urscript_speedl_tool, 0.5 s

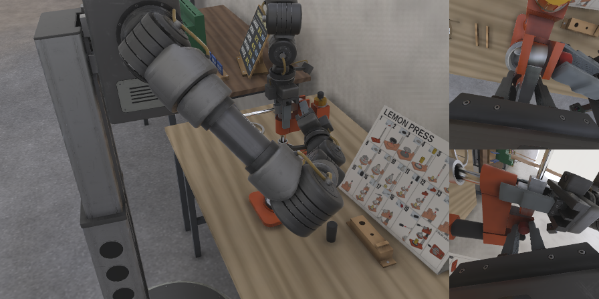R 181 623 1139, -8 -13 99, -48 -86 -15, 20. L 119 662 1153, 0 100 0, 31 0 -95, 40. Base. Camera 973, -4 54 84, 100 6 0

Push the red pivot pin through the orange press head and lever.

speedl(in_tool([-0.003, 0.000, -0.013, 0.00, 0.00, 0.00]), a=5) # right
rq_move(255) # right
speedl(in_tool([0.000, -0.005, 0.000, 0.00, 0.00, 0.00]), a=5) # left
rq_move(255) # left
set_base([0.000, 0.000, 0.000])
